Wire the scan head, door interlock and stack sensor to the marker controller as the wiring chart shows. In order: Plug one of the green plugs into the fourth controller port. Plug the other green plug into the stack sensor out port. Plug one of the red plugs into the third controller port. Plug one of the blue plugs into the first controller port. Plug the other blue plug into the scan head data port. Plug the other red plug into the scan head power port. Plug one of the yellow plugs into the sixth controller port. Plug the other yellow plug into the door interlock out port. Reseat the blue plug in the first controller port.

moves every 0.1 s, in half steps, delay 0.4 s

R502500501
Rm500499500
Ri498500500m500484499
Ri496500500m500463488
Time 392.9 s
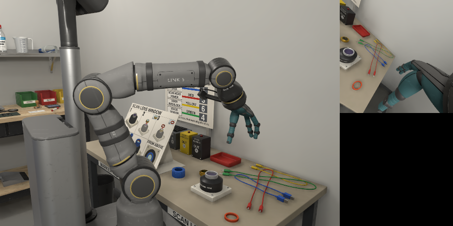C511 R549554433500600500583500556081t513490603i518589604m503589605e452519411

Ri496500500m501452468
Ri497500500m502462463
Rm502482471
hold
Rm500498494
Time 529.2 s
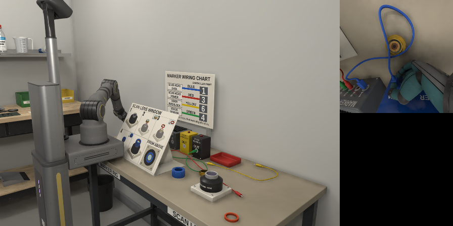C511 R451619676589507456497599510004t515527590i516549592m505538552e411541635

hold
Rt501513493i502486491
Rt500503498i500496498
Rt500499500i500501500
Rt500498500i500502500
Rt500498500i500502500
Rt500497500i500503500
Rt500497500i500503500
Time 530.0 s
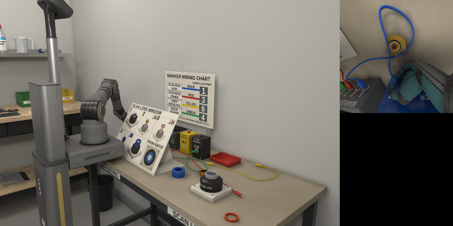C511 R451619676589507456497599511004t515527590i516549592m505538552e411540635

Rt500498500m500500501
R497496501t500499500i499501499m500499504
R481490509t500501500m500498506
R465476515t500500501i499501499m500499506
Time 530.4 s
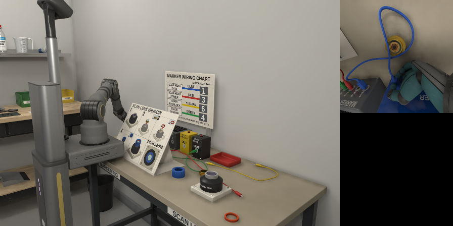C511 R451619676589507456497599511008t515525590i516553592m505538552e411540635

R456446516507500503500t500500501m500500505
R463420506512502507500t500499500m500500504
R483410484520502513500t500500499m500500503
R508420456523504518500
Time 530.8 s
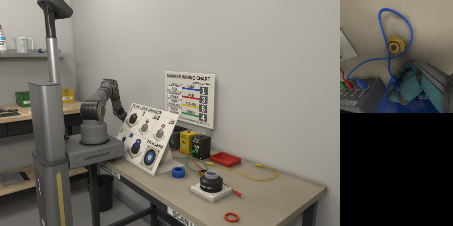C511 R449618677589507456497599511010t514524590i515554592m505536557e410540635

R534448426525502524500
R554478406523502527500
R566514398520502528500
R567540405517502527500
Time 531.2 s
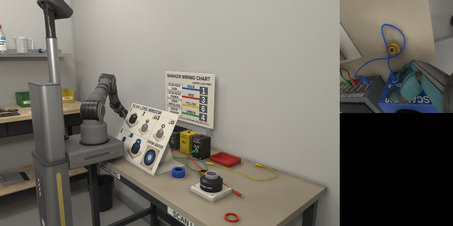C511 R444607677589514456493598517010t514523590i515555591m505536562e409533632

R561558420511502520500
R552560435507502514500
R540554452
R530542467502500505500
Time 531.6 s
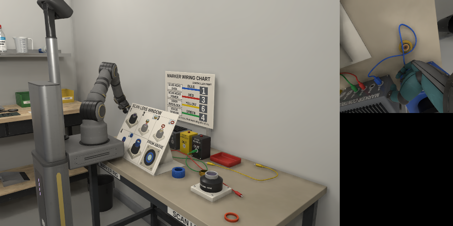C511 R450604665586530458481594528010t514524590i515555591m505536562e414516619

R520528480
R512516488
hold
hold
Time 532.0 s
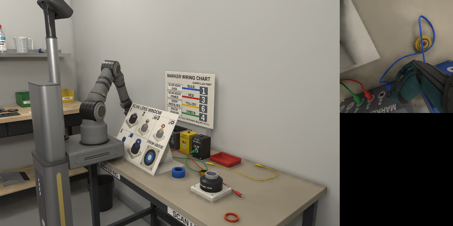C511 R459614654582540459473590533010t514524590i515555591m505536562e419514614

hold
R513504495
R525510493
R531512489
